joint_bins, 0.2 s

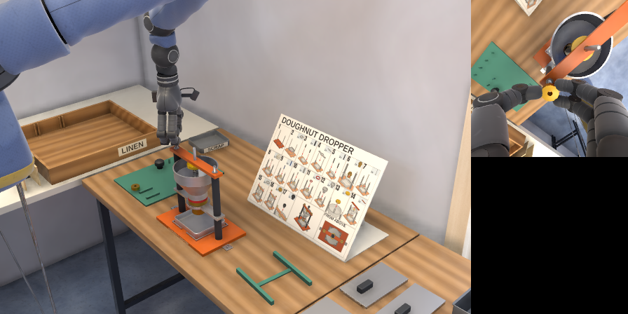R joints 111 24 -127 122 -57 2 -37, 609 -90 263, 0 -1 -100, -78 -63 1, 17, tips 0 -22 159, 15 17 160, -15 17 160. Torso joints 887. Base. Camera -269 -1366 1036, 58 66 -48, 74 -67 -3

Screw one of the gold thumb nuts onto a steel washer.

127 128 127 127 128 126 126 4 128 128 128 128 128 128 128 128 128 128 128 128 128
